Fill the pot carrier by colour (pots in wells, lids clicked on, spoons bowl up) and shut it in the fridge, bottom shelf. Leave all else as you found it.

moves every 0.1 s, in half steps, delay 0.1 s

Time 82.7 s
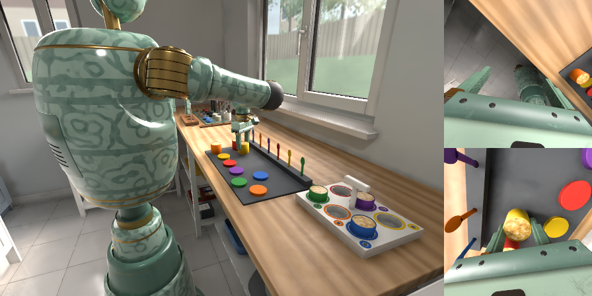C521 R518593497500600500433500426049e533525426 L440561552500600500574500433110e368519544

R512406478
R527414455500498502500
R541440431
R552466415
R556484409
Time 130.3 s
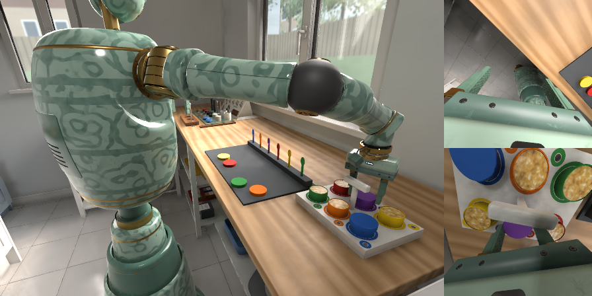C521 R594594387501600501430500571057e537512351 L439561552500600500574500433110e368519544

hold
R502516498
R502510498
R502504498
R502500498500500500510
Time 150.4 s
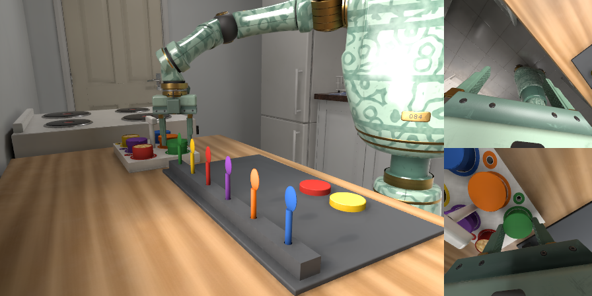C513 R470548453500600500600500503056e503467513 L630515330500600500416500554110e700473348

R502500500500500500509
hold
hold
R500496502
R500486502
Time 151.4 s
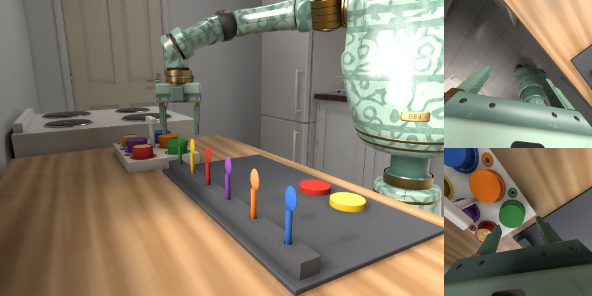C513 R474539450499600500600501503072e503465515 L630515330500600500416500554110e700473348

R575508435500500498500
R580510432
R582512432
R582512432
R580512434
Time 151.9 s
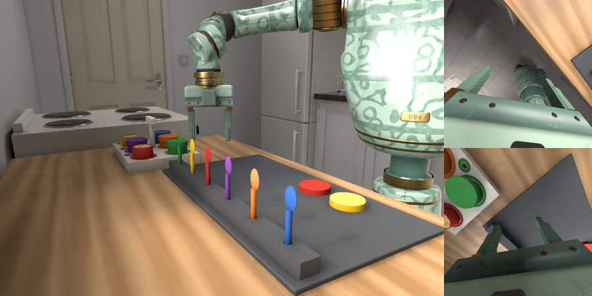C513 R497542431500600500600500503072e500468501 L630515330500600500416500554110e700473348

R580512434
R580512432
R582512432
R582510432
R580510434500498500500
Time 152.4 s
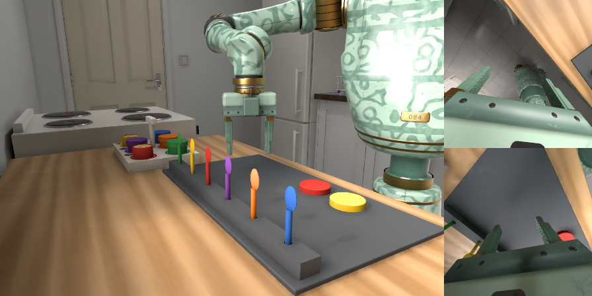C513 R519545412500600500600500503072e499474481 L630515330500600500416500554110e700473348

R578510434
R580510432e523512408
R575510437e526508415
R568510442
R551508458500500498500
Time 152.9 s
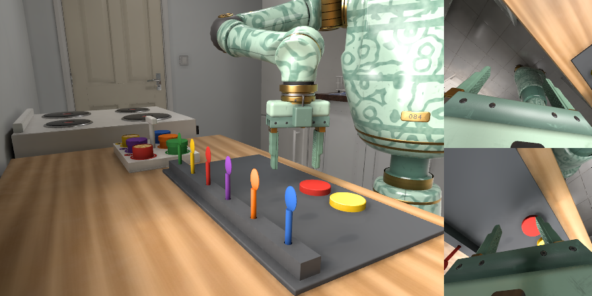C513 R539548395499600500600501504072e506477458 L630515330500600500416500554110e700473348

R532502475
R516500490
R504500499
hold
hold
R500510498
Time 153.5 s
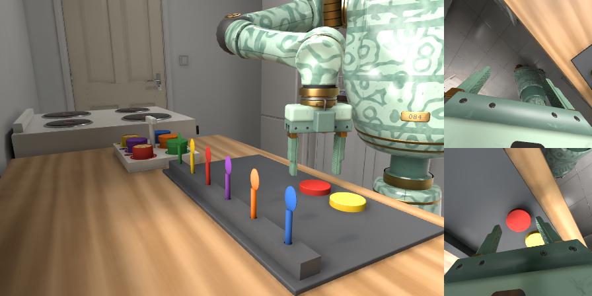C513 R544549392500600500600500504072e508478453 L630515330500600500416500554110e700473348

R501522494
R503528496498498500500
R500530498
R500524500500500500500
R500516500
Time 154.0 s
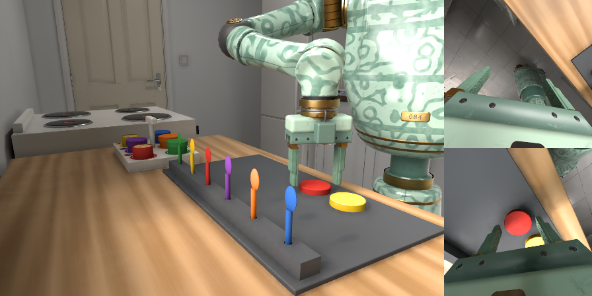C513 R544555391500600500600500505072e510482453 L630515330500600500416500554110e700473348

hold
R502502502
R500500500500500500460
R500500500500500500460
R500500500500500500460
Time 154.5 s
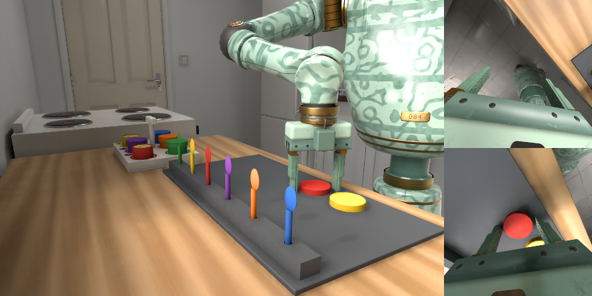C513 R544557391500600500600500505059e510483453 L630515330500600500416500554110e700473348

R500500502500500500490
R500500502500500500490
R500500502500500500490
hold
hold
R502500500
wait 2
R500486500
R498468502
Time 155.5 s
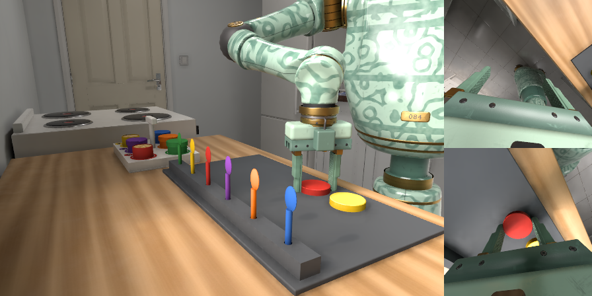C513 R544557391500600500600500505057e510483453 L630515330500600500416500554110e700473348

R489440506
R475422514
R451426528
R428442543500500500500
R415462549
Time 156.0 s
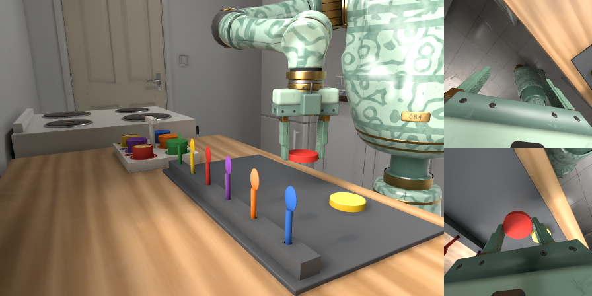C513 R534539396500600499600500505057e503472462 L630515330500600500416500554110e700473348

R408478552
R404484553
R406484554
R406484554500498502500
R408484556
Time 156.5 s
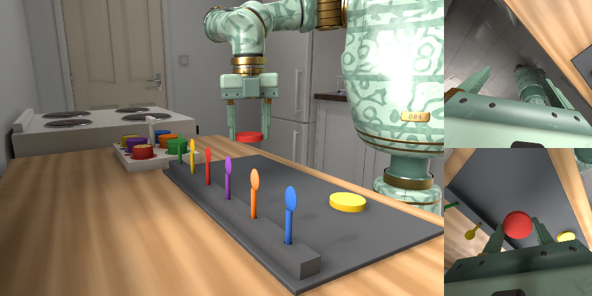C513 R509534410500600499600500506057e499468482 L630515330500600500416500554110e700473348

R408484554
R406484554
R406484554
R406484554
R408484552
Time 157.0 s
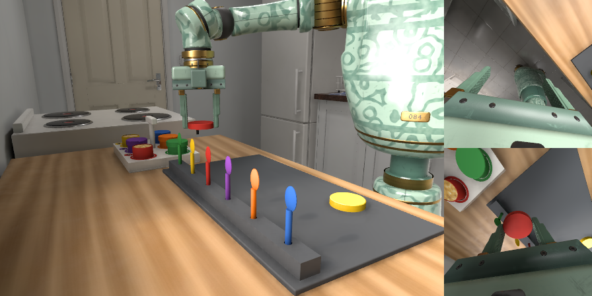C513 R483530424500600500600500506057e499466495 L630515330500600500416500554110e700473348

R408484554
R408484554500498502500
R408486552
R413498551
R422514546
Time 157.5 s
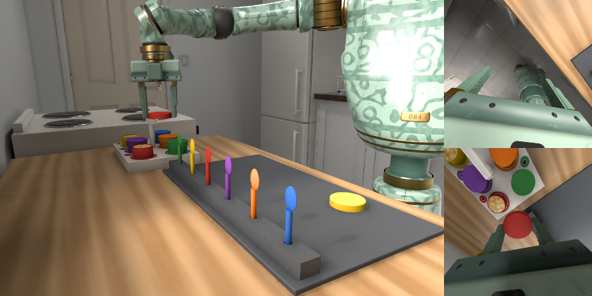C513 R458527438501600499600499507057e499465499 L630515330500600500416500554110e700473348

R442542533
R465564519
R485560506
R498542500
R502520498e501500496
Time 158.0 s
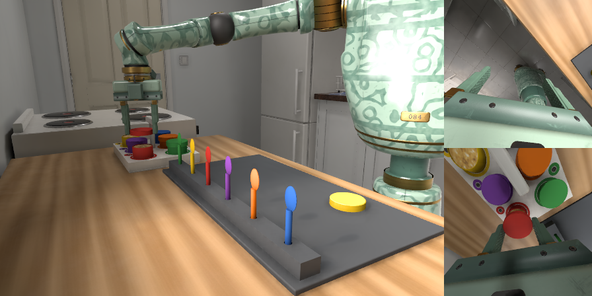C513 R449540443500600500600500507057e499470495 L630515330500600500416500554110e700473348

hold
hold
hold
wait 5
R500508500
R500520502
